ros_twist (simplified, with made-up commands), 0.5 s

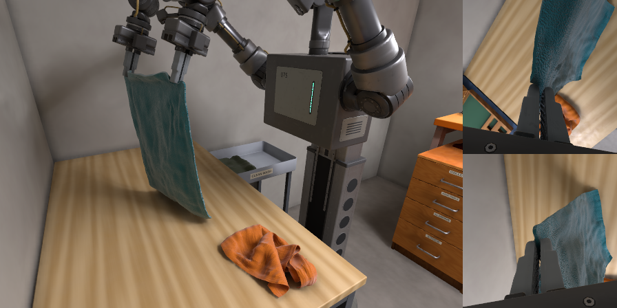R 625 -201 1239, 34 0 -94, -92 -20 -34, 4. L 545 27 1243, 35 1 -94, -85 -41 -32, 4. Base. Camera 744 666 1320, -44 -81 -39, -88 48 0

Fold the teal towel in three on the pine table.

right_twist: {linear: {x: 0.029, y: 0.004, z: 0.033}, angular: {x: 0.06, y: -0.11, z: -0.13}}
right_gripper: {position: 0.004}
left_twist: {linear: {x: 0.087, y: 0.022, z: 0.031}, angular: {x: 0.11, y: -0.11, z: -0.26}}
left_gripper: {position: 0.003}
cmd_vel: {linear: {x: 0.000, y: 0.000}, angular: {z: 0.000}}
